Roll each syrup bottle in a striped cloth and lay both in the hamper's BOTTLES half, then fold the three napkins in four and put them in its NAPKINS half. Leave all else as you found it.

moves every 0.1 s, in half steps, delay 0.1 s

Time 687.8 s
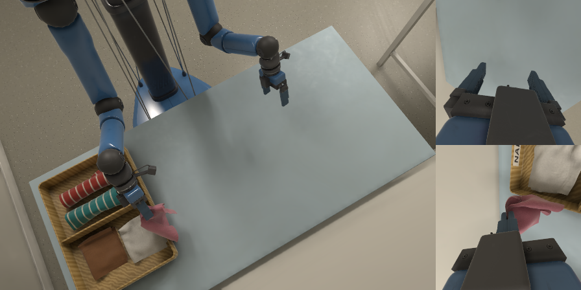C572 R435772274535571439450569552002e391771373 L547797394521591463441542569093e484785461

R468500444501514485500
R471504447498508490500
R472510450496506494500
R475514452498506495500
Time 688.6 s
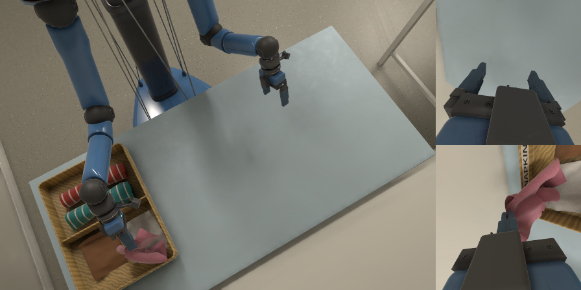C572 R424777252537565434468576557002e387766364 L547797394521591463441542569093e483785461

R508532488498500499500
hold
hold
hold
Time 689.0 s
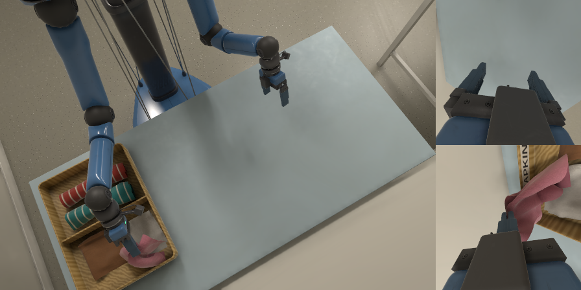C572 R426783249537564433469577556002e387766364 L547797394521591463441542569093e483785461

hold
hold
hold
hold
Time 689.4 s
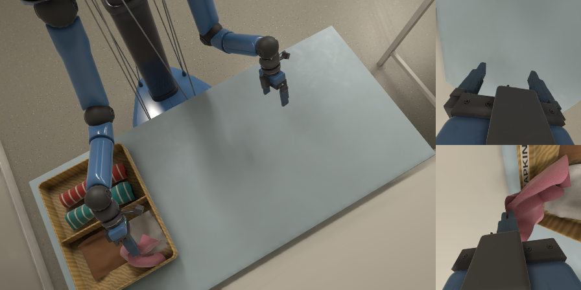C572 R425783249537564433469577556002e387766364 L547797394521591463441542569093e484785461

hold
hold
hold
hold
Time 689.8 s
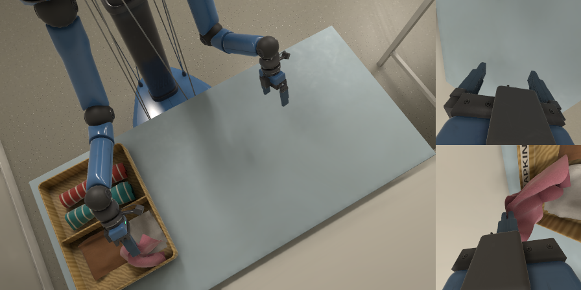C572 R425783249537564433469577556002e387766364 L547797394521591463441542569093e484785461

hold
hold
hold
hold
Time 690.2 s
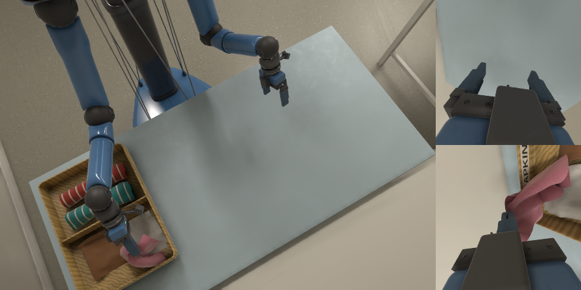C572 R425783249537564433469577556002e387766364 L547797394521591463441542569093e484785461

R499484502
R498466504
R497448505
R496438507
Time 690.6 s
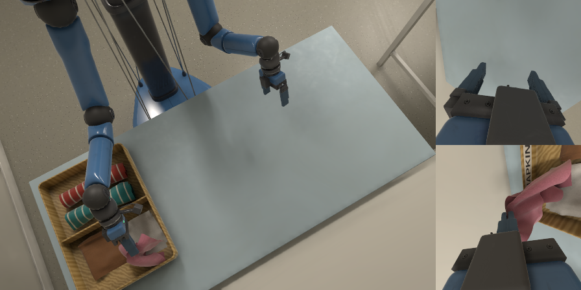C572 R425776250537564433469577556002e388765363 L547797394521591463441542569093e483785461

R496432507
R496432507
R497436510498500499500
R497438510
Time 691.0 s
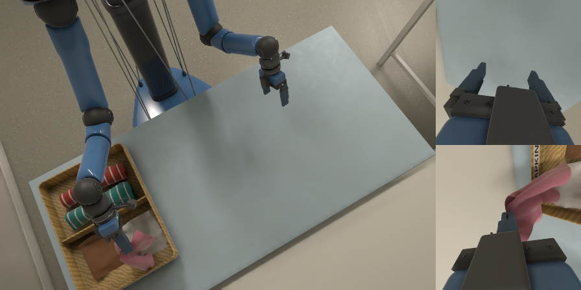C572 R424764251537564433469577556002e388763361 L547797394521591463441542569093e484785461

R498438513496500498500
R497440514
R498450513496500498500
R500460509
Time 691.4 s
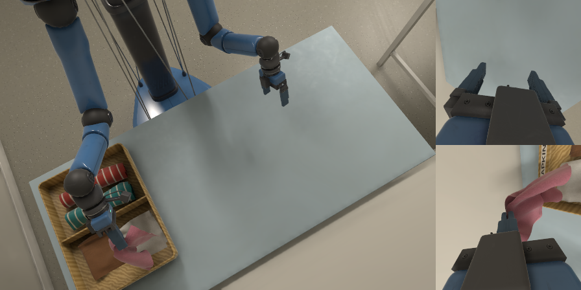C572 R424750254538562432469578554002e388761359 L547797394521591463441542569093e483785461

R499480506
R501494503
R500500500
hold
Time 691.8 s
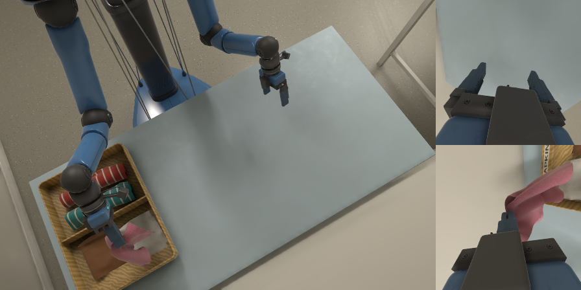C572 R424747255538562431470579554002e389759358 L547797394521591463441542569093e484785461

L500498500500500500495
R503490504499500497500 L494492495496500507500
R504474509497500496500 L485482486491498513489
R508458515495500497500 L476472477486498520500
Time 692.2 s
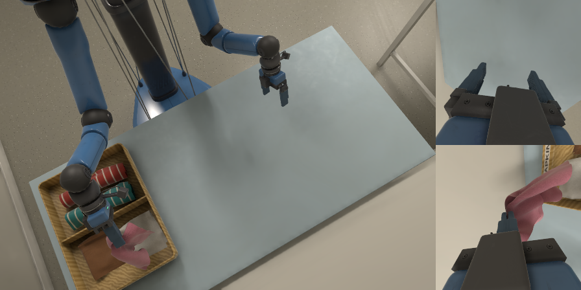C572 R424744256539560431471580553002e389759357 L545795392517590460439541567082e485784461

R511446519495500497500 L469466469483498525495
R513446522495500497500 L464462464480498526500
R514452525495500497500 L463462463480500526494
R518466527495500497500 L463466466480500526500
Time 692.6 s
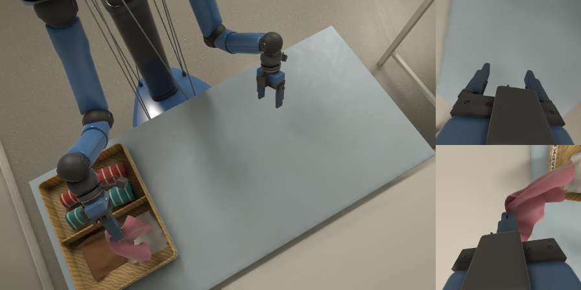C572 R427733261540557428472582550002e391758357 L538787385501585448431538561071e488783458

R524480532 L466470465480498526494
R532490539498500499500 L468472466480498526500
R537490541498500499500 L467474468480498526494
R541490543498500499500 L465476467482498527500
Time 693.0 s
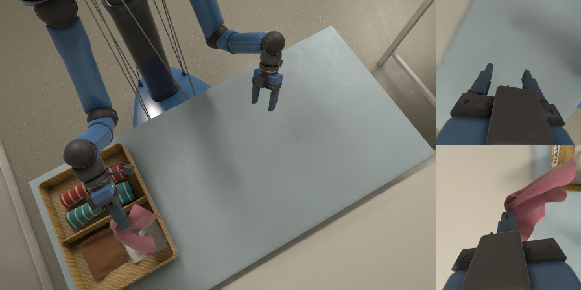C572 R433730268541555427473584548002e393759359 L531781378488577437424533556060e489783457

R542492546498500499500 L464474464480500526494
R544494547 L465474467480500526500
R545494548498498499500 L467478468480498526494
R546494546 L467480468481498524500
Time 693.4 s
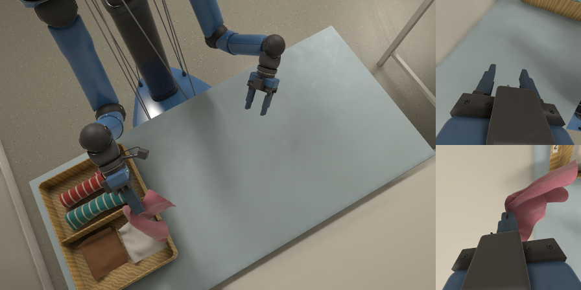C572 R442729278541554426474584547002e399762363 L524776370474563427417525551048e489783457

R545496545498500499500 L467480468481498524495
R546498546 L467480468481498524500
R546502546 L467484468481498524495
R548504547 L467486468481498524500
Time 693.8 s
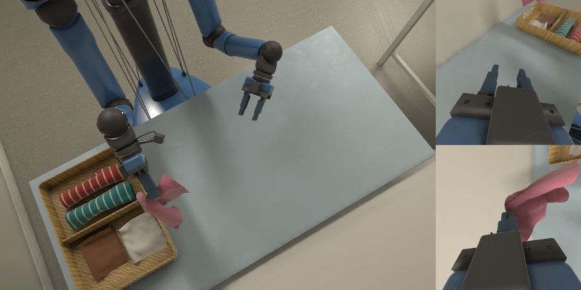C572 R454728289541553426474585546002e407764370 L515772362464544418412514546037e486784459

R552506548 L467486468483498525495
R550506548 L469488469484500523500
R545506543 L470488471483500521495
R538506535 L474490476484498519500
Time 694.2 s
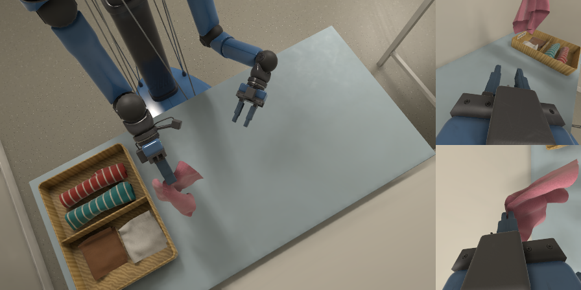C572 R463729298541553426474585546002e411765375 L509769356459529414411505544028e483784459

R530504529 L480492481487498516500
R518502518 L488494489492500512500
hold
L500500500
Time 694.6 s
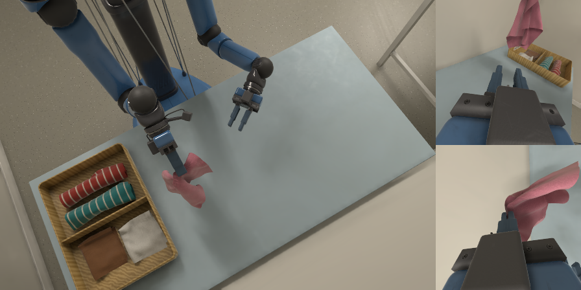C572 R469730303541553426474585546002e415766379 L506768352457517411410500543027e481785461

hold
hold
hold
hold
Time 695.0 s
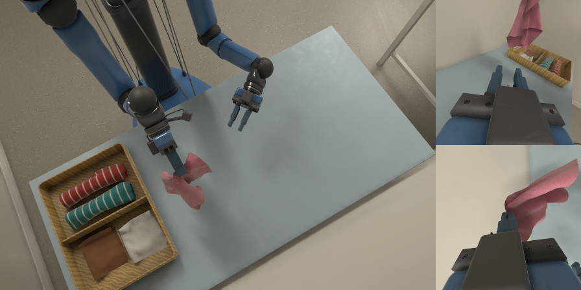C572 R469730303541553426474585546002e415766379 L506768352457517411410500543027e481785461

L499498502
hold
hold
hold
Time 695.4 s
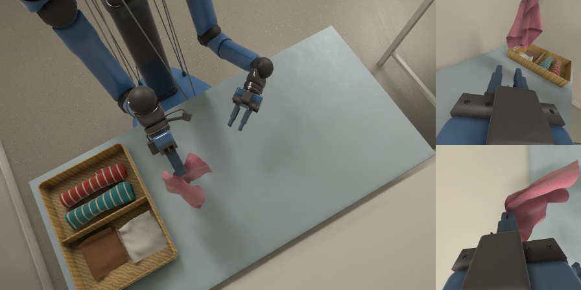C572 R469730303541553426474585546002e415766379 L506768352457517411410500543027e481785461

hold
R502498501500494500500 L496498498500502500500
R502498501500488500500 L496496496497504501500
R504498502501484498500 L495494493497506501500
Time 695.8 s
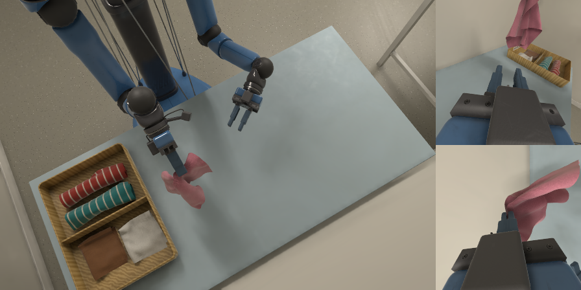C572 R469730303544553427472585545002e414766379 L505768352456517412410500544027e481785460

R504498502501480498500 L495492493497508501500
R504496502500478500500 L494492490497508501500
R505496503498476499500 L494492490496508503500
R505496503500476500500 L492490489496510503500
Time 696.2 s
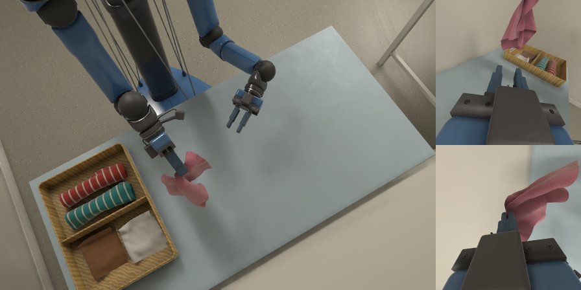C572 R470730304554553435466585541002e412766376 L504766350451515414413500549027e483784458

R504496504500474500500 L490490488497510501500
R504496504500474500500 L491490487497508501500
R503498504500476500500 L491490487496508500500
R503496504500478500500 L491488487496510500500
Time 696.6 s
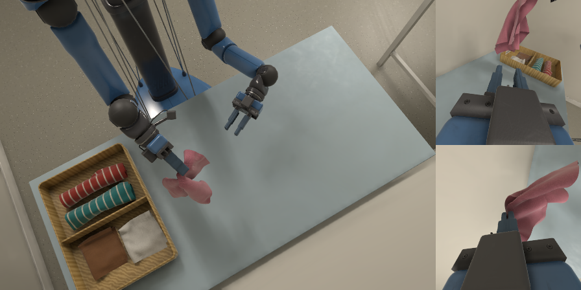C572 R471729304566553446459585533002e408765373 L502764347445512417417500555027e486783454

R504496502500480500500 L489490486496510503500
R504496502500482500500 L486490484496508503500
R502498501500486500500 L480490481497506501500
R501498503500488500500 L476486477497508501500
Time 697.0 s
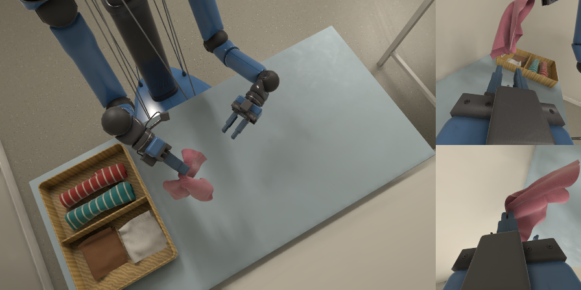C572 R472729305573553457454585527002e406764369 L499762343439509421421501561027e488781450

R501498503500488500500 L473484473497508501500
R502498501500488500500 L470484471497508501500
R504498502500488500500 L471486472497506501500
R504496502500488500500 L472488475499506502500
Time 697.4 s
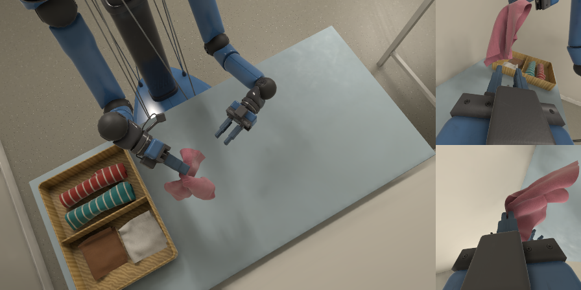C572 R472728305577553463452585523002e405763367 L493759337435507424424502565027e489780445

R502498501500490500500 L473486478497506501500
R499498502500492500500 L480490481497506501500
R501498503500492500500 L485494486
L492496494500502500500
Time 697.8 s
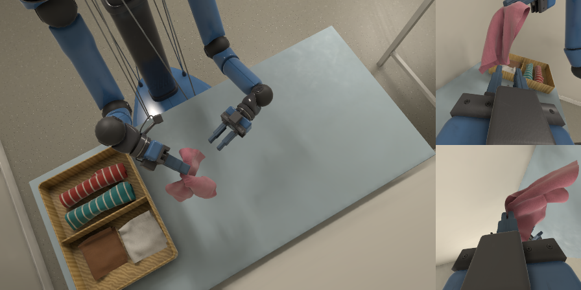C572 R472728305579553469451585519002e404762365 L488757333432505427427502569027e489778441

hold
hold
hold
hold
hold
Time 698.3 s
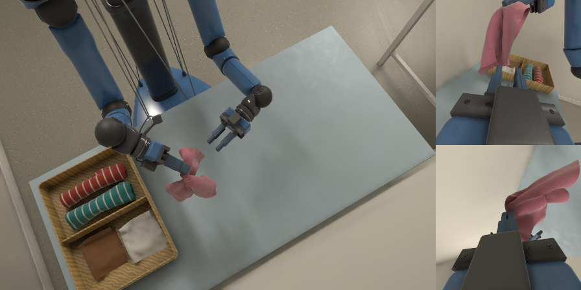C572 R473728305579553470450585519002e404761365 L488756332431505428428502569027e490778440

hold
hold
hold
L492500494
L483500485
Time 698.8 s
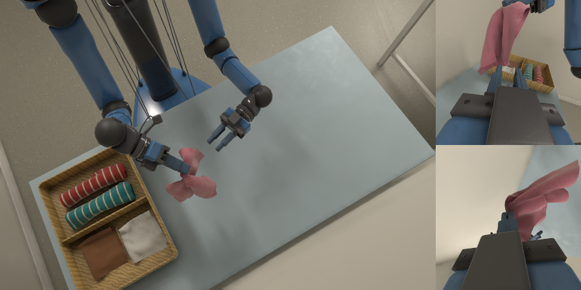C572 R473728305579553470450585519002e404761365 L488756332431505428428502569027e490778440

L476500477
L471500470500500500497
L469502469
L471502470
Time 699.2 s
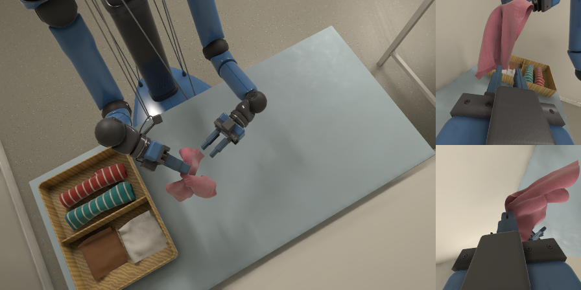C572 R473728305579553470450585519002e404761365 L482757326431505428428502569027e488777438

L476502477
L482500482500500500496
L489500490
hold
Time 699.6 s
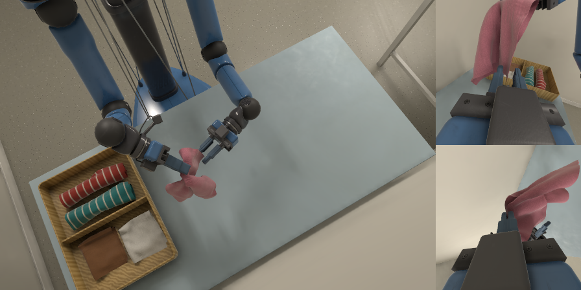C572 R473728305579553470450585519002e404761365 L477757321431505428428502569023e487775434

hold
L501498503500500500494
hold
hold
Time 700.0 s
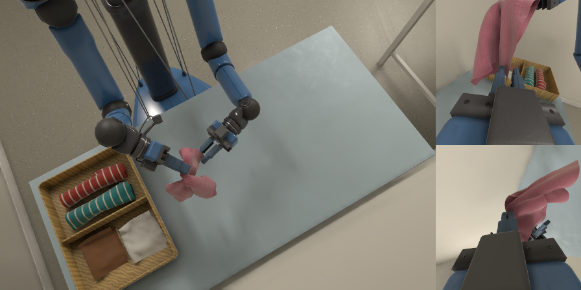C572 R473728305579553470450585519002e404761365 L477757321431505428428502569017e487776434

L500500500500500500494
hold
L500498500500500500496
hold
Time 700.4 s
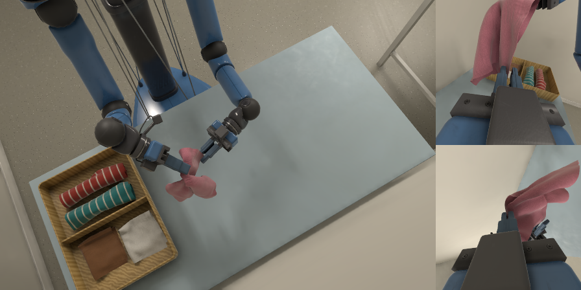C572 R473728305579553470450585519002e404761365 L477757321431505428428502569006e487776434

hold
L500500500500500500494
hold
hold
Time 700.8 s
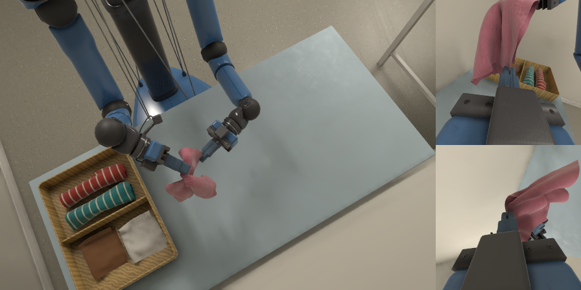C572 R473728305579553470450585519002e404761365 L477757321431505428428502569001e487775434

hold
R499500502500500500510 L504490502497496492500
R499502502500500500505 L507480504496494485500
R500504500 L511470505494492481500
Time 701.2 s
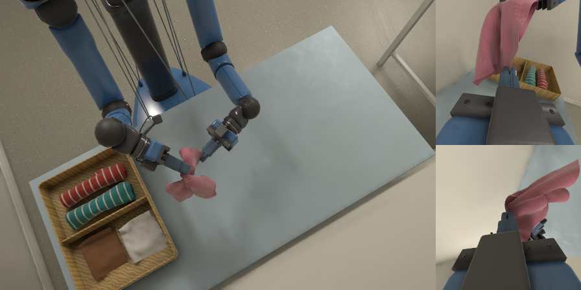C572 R473728305579553470450585519008e404761365 L478755321433508426427507568001e487776434

R500504500 L515462505493490479500
R500504500500500500503 L518456505495490475500
R499504502 L518452505494490472500
R499506502 L517454506494488472500
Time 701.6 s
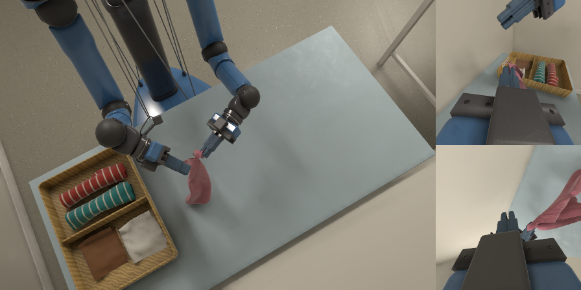C572 R473729305579553470450585519004e404762366 L482746322441517421425524561001e488775433

R500504500500500500506 L517454506493488474500
R500504500 L517458506493490474500
R500502500500500500504 L515464505493492474500
R497502501 L512474504495492479500
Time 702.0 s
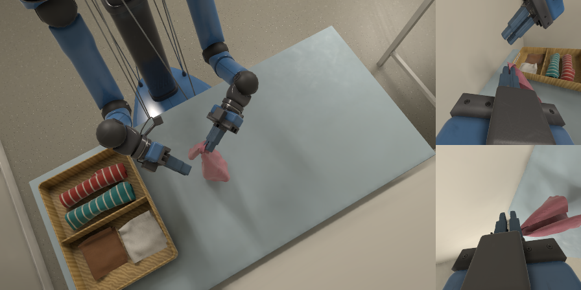C572 R473730305579553470450585519014e404763366 L486737324452523416427542554001e489773431

R496502500500500500505 L508478502496492485500
R493502501 L506482501496494487500
R491500500498500499504 L506484501496494485500
R491500500 L506484501496494485500
